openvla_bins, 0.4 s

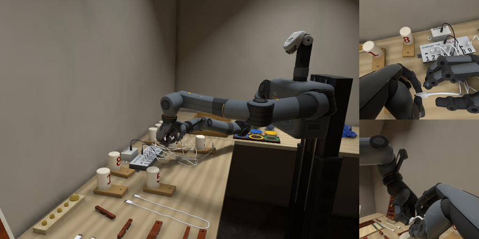R -27 77 1272, -19 58 -79, -81 -55 -21, 34, tips 17 21 124, 26 72 125, 6 72 124, -13 40 67. L -32 111 1241, 49 71 50, 86 -49 -14, 0, tips 17 -36 107, 25 -54 109, 6 -45 63, -14 -43 57. Base. Camera 607, 3 -96 -26

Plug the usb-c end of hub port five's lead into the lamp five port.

127 131 127 128 128 128 90 128 128 128 128 128 128 128 128 128 128 128 128 128 128 128 128 128 128 1 128 128 128 128 128 128 128 128 128 128 128 128 128 128 128
